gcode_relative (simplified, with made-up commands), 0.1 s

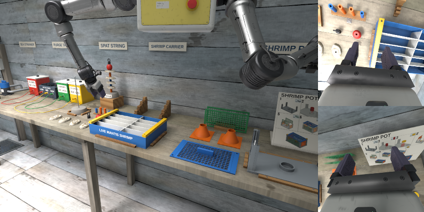R 132 -595 408, 76 -22 -61, -28 -96 -1, 94. L 207 514 211, 48 -13 -87, -26 -96 0, 60. Base. Camera -882 -106 532, 93 19 -32, 20 -98 0

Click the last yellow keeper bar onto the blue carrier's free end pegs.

M2
